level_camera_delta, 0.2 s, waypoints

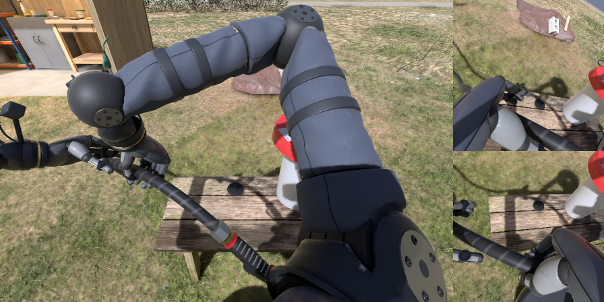R -202 319 299, -41 90 -16, 51 37 77, 0, tips 14 34 124, 22 53 126, 5 41 120, -12 47 122, -27 48 109. L -291 333 383, 86 52 5, 16 -17 -97, 92, tips 15 10 124, 21 -97 127, 4 -97 126, -11 -96 123, -24 -106 101. Head -45 39. Camera 1220, 0 63 78, 100 0 0

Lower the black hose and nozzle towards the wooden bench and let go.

R499492500501500501500t508549471i496469484m500497498r500500500l500500500 L499499500497499500504t502502499i500496499m500495499r498494498l494505503
